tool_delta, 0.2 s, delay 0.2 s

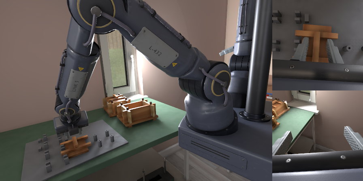R 545 31 956, -75 36 56, 57 -8 82, 110. L -288 299 560, -29 78 55, 88 -1 48, 37. Base. Camera 376, -2 24 97, 100 8 0

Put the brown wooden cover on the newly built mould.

R500500500 L498499502500500500500 B500500500
